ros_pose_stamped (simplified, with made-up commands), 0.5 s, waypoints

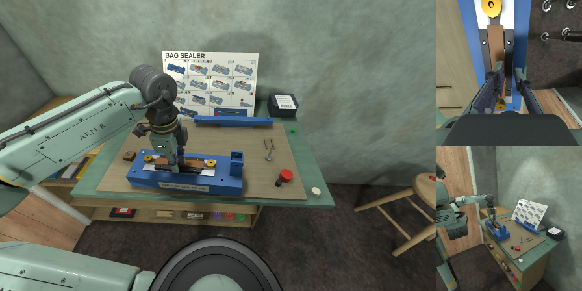R 550 111 114, 0 0 -100, -99 15 0, 20. Base. Camera 236 -3 520, 69 -2 -73, -4 -100 0
pose: {position: {x: 0.5495, y: 0.1115, z: 0.1138}, orientation: {x: -0.652, y: 0.758, z: -0.001, w: 0.001}}
gripper: {position: 0.0201}
base: {forward: 0.0000, left: 0.0000, turn_left: 0.000}

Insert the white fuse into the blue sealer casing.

pose: {position: {x: 0.5336, y: 0.1142, z: 0.1160}, orientation: {x: -0.652, y: 0.758, z: 0.000, w: 0.002}}
base: {forward: 0.0001, left: 0.0000, turn_left: 0.000}
